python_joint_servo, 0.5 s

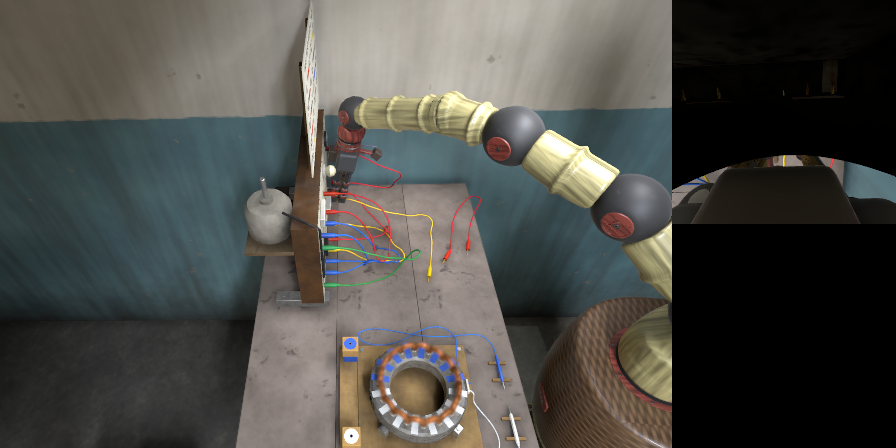R joints 38 57 12 43 8 60 -47, 722 -495 86, 18 2 -98, 9 -100 -1, 9. Torso joints 229. Base. Camera 596 461 984, 10 -68 -73, -99 -11 -3
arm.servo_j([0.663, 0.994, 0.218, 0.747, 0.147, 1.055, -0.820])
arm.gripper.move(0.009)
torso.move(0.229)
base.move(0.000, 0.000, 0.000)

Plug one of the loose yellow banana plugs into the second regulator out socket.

arm.servo_j([0.664, 1.002, 0.220, 0.735, 0.191, 1.012, -0.845])
arm.gripper.move(0.000)
base.move(0.000, 0.000, -0.001)
